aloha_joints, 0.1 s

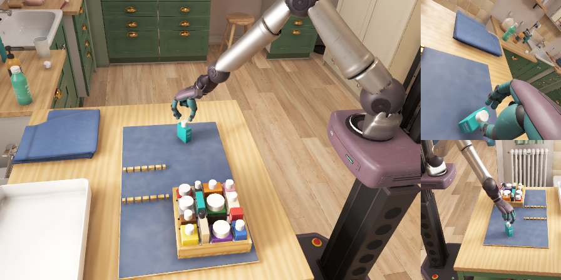R joints 34 51 1 90 20 2 -22, 576 -319 118, 0 0 -100, 85 -52 0, 31, tips 15 24 124, 24 70 125, 7 70 125, -10 40 66, -22 39 60. Torso joints 811. Base. Camera 707 745 872, -17 -76 -63, -98 17 6
[0.602, 0.887, 0.020, 1.574, 0.351, 0.036, -0.392, 0.32, 0.015, 0.024, 0.124, 0.024, 0.070, 0.125, 0.007, 0.070, 0.125, -0.010, 0.040, 0.066, -0.022, 0.039, 0.060, 0.811, 0.000, 0.000, 0.000]

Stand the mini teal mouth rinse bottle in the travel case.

[0.602, 0.889, 0.021, 1.573, 0.351, 0.033, -0.392, 0.32, 0.015, 0.024, 0.124, 0.024, 0.070, 0.125, 0.007, 0.070, 0.125, -0.010, 0.040, 0.066, -0.021, 0.039, 0.059, 0.811, 0.000, 0.000, 0.000]
